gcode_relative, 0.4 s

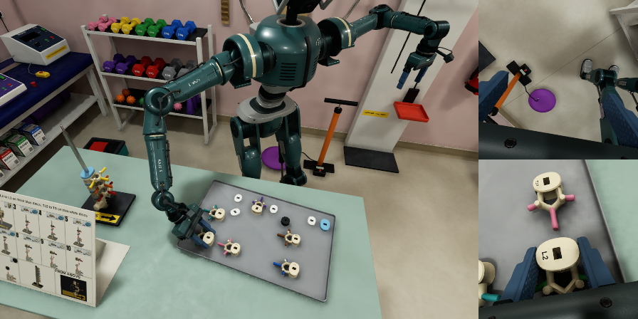R 391 -522 23, 53 46 -71, 65 -76 0, 44. L 294 469 313, 1 0 -100, 0 -100 0, 110. Base. Camera 820 -666 840, -61 36 -70, 49 87 2

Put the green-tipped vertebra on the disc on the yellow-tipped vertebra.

T1 G91 G1 X0.4 Y-0.6 Z41.6 A0.0 B0.0 C0.0 S38.4
